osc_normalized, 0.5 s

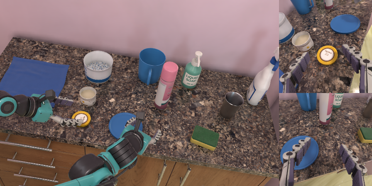R 711 -28 84, 74 37 -56, 39 -92 -10, 76. L 545 180 61, 81 -14 -57, -16 -99 0, 86. Camera 252 -412 903, 48 47 -74, 78 -61 12

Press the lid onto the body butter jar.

[-0.036, -0.024, -0.055, 0.002, 0.005, -0.007, -0.32, 0.000, 0.000, 0.000, 0.000, 0.000, 0.000, -0.48]
